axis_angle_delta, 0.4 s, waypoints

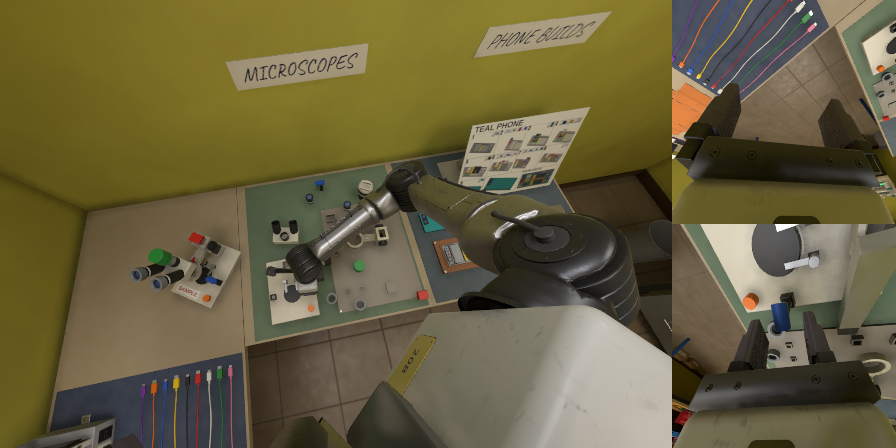R 325 -64 868, -10 16 -98, 72 -67 -18, 43. L 324 376 1143, 0 0 -100, 0 -100 0, 94. Base. Head -50 69. Camera 196 -43 1645, 23 -28 -93, -77 -64 0

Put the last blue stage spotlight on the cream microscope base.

right position: 8.2 -11.0 1.0; rotation: -0.61 -0.26 -0.75 5.3
left position: 0.0 -0.1 0.0
base: 0.0 0.0 0.0
head: 0.1 0.0
